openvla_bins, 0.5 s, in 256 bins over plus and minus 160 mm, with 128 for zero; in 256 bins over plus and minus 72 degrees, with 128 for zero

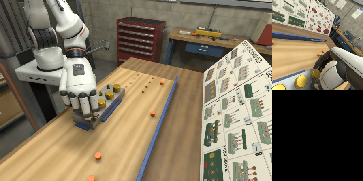R -171 74 529, -6 81 58, 31 57 -76, 30, tips 21 41 176, 34 92 178, 9 92 178, -14 57 90, -30 56 81. Base. Camera 454, 6 -81 -58

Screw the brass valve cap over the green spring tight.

129 128 127 123 187 170 28 128 129 128 128 127 128 127 127 128 128 129 124 128 129 125 128 128 128
